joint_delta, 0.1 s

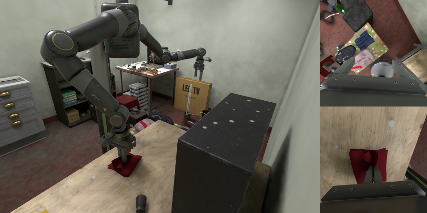R joints -54 60 96 62 -40 -67, 56 -565 23, 0 0 -100, -84 55 0, 3. L joints 45 9 58 11 -102 6, 641 234 146, 0 0 -100, 0 -100 0, 110. Torso joints 925. Camera 132 -1117 534, 12 89 -44, 99 -13 3

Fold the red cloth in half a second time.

R454537540501530540540 L500500499500501500500
